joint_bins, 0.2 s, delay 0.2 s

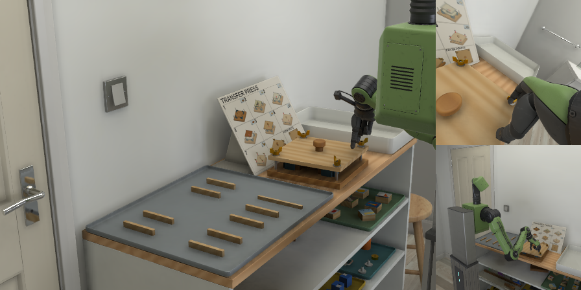R joints 2 30 123 -107 76, 432 -348 104, 11 10 -99, 35 -93 -6, 39, tips 15 8 124, 15 80 125, 6 43 74, -10 40 66. Torso joints 781. Base. Camera -666 1392 766, 67 -67 -31, -72 -70 -2

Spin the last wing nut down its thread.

129 131 124 131 128 109 128 128 128 128 131 128 128 128 128 128 128 128 128 128 128 128
